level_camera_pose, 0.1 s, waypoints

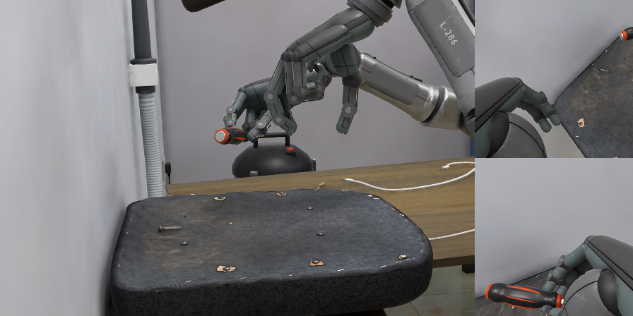R 1 296 1429, -37 62 -69, -89 -2 45, 15, tips 18 40 147, 28 73 149, 7 72 149, -12 51 66, -26 50 61. L 101 213 1088, -4 100 -5, 99 3 -12, 54, tips 18 -19 148, 28 -91 149, 7 -91 149, -12 -47 79, -26 -46 71. Camera 672, -1 23 97, 100 4 0
R500574607463562431411498545015t500500500i500500500m500500500r500500500l500500500 L525553522496600495599503488054t500500500i500500500m500500500r500500500l500500500

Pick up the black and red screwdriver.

R504571607462534414409500541001t502521492i498489496m500490496l501499500 L523551534495600492599504488051t500498500i500503500m500502500r500500501l501499500
